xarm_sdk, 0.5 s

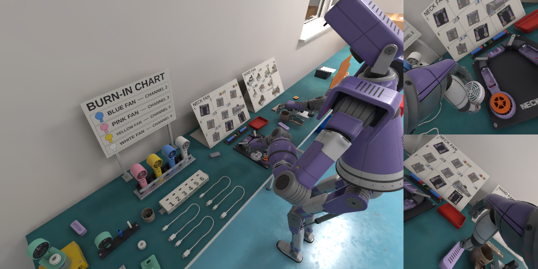R 397 -184 114, 39 1 -92, 91 15 38, 64, tips 15 7 125, 24 87 125, 6 86 126, -10 40 66. L 350 182 72, 0 0 -100, -100 -9 0, 51, tips 15 -13 124, 24 -78 125, 7 -79 125, -10 -40 59. Base. Camera -23 918 899, 56 -51 -65, -70 -71 -5
right.set_servo_cartesian([397.1, -183.6, 113.9, 157.4, 2.8, 98.2])
right.set_gripper_position(570)
right.move_thumb(14.9, 7.2, 124.5)
right.move_index(23.9, 86.7, 125.3)
right.move_middle(6.5, 86.3, 125.6)
right.move_ring(-9.9, 40.4, 65.8)
left.set_servo_cartesian([349.9, 182.2, 71.5, -180.0, 0.0, -85.0])
left.set_gripper_position(447)
left.move_thumb(14.9, -12.9, 124.3)
left.move_index(23.8, -78.1, 125.1)
left.move_middle(6.6, -78.8, 124.8)
left.move_ring(-9.8, -40.4, 59.1)
base.move(0.0, 0.0, 0.0)

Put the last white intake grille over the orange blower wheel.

right.set_servo_cartesian([397.1, -183.6, 113.8, 157.4, 2.8, 98.2])
right.set_gripper_position(566)
right.move_thumb(15.0, 7.1, 124.5)
right.move_index(24.5, 87.4, 125.2)
right.move_middle(6.6, 87.0, 125.1)
right.move_ring(-9.9, 40.5, 65.2)
left.set_servo_cartesian([314.7, 135.9, 63.9, -180.0, -0.2, -77.8])
left.set_gripper_position(319)
left.move_thumb(16.9, -37.4, 120.1)
left.move_index(22.8, -66.1, 124.1)
left.move_middle(5.6, -67.8, 122.8)
left.move_ring(-9.9, -41.4, 56.4)
base.move(0.1, 0.0, 0.0)
